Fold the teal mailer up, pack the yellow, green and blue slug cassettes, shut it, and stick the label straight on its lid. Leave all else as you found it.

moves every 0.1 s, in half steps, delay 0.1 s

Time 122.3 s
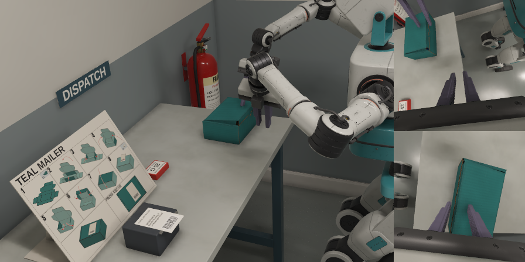C528 R535703675479597491411485543045e613623719 L540680595507590543589514457020e568643502

R503518499498500493500
R503512499
hold
R501504498
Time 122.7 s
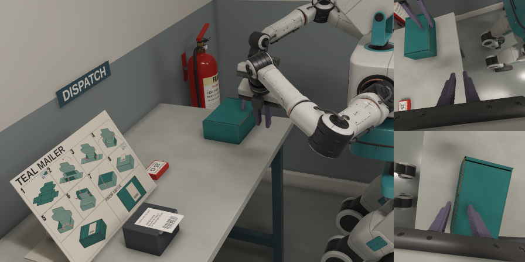C528 R536706674483598489411489544045e611626718 L540680595507590543589514457020e568643502

R500504500
hold
R500500500 L499500497500500500520
R502480501 L488504477500498506500
R507454504498500499500 L473508449501496515500
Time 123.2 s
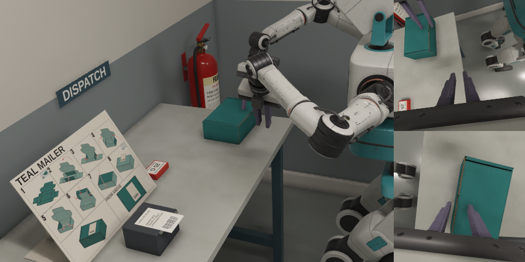C528 R536706674483598489411489544044e611626719 L539680594507590543589514457020e568643502

R535442522495498503500e547470530 L460512424503494524500
R572448543492498506500 L451514406501492530500
R593460558492498506500 L446514400500490532500e562584470
R598466561490498505500 L445514398500492532500e559584481
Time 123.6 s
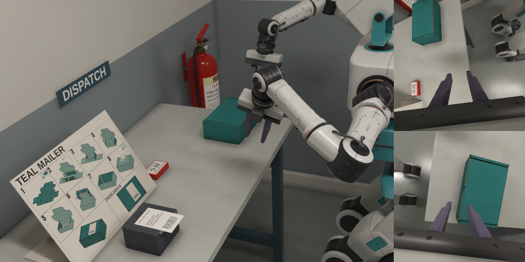C528 R547695681480597485411489543044e622621726 L530683576487588545587532462040e578656495

R598470560490498505500 L445514398501492530500e556580489
R600472560489498507500 L445514398498490531500e556572495
R602472563490498505500 L446514396498490531500e554566501
R602472563490498505500 L446512396500492532500e551562506
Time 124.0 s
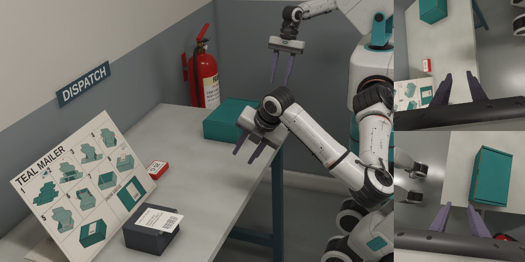C528 R568688694475594477411487543044e649624741 L518686554464582544579552468040e591674492

R600472560490498505500 L444512395500492532500e546554509
R598470560491500503500 L444510395500490532500e541546511
R584476553492500504500 L446510396500490532500e534542513
R565482540493498502500 L446510396500490532500e525540514
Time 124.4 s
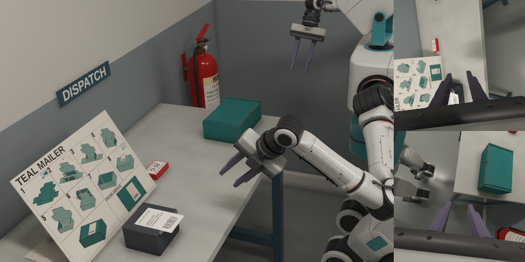C528 R590682707471591470411486544044e677636747 L506688531444571542567569473040e602686494

R538490525 L444510395500490532500e516536516
L446508396500490532500e510528516
R501500503 L453508411500490527500e513512506
L464506431499492521500e511500497
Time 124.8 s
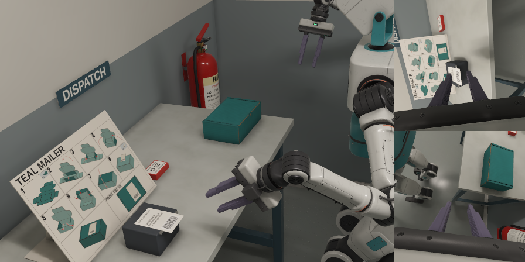C528 R596680711470590467411486543044e687643747 L495691509427556539551583478040e606694498

R500500500500500500500 L480500460500496513500
L492498485
L498498499499498502500
hold
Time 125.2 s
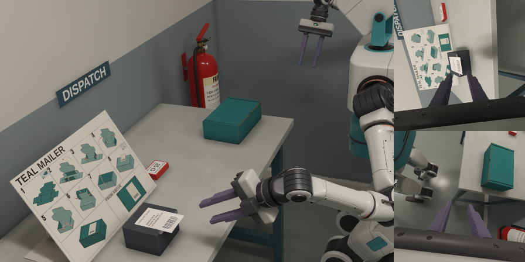C528 R596680711470590467411486543044e687643747 L492691501422550537545587479040e607694497

L500500500
L498500499
L487514506504500508500
L472532514509500518490e515520511
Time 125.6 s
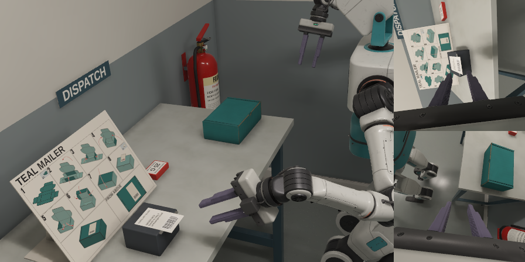C528 R596680711470590467411486543044e687643747 L491691502421549537544587479040e607694497

L458548520513500525500e522520511
L453556522513500530500e515522513
L448546523511500525500e496516511
L446530522509498518500e478510510
